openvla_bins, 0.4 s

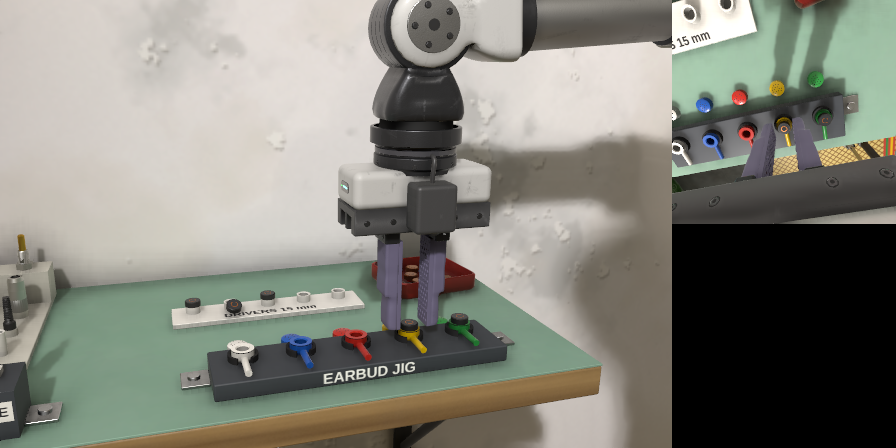R 60 71 521, 0 97 25, 96 -7 27, 22. Camera 240, 0 -97 -25

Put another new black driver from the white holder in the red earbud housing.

99 111 146 128 128 128 50
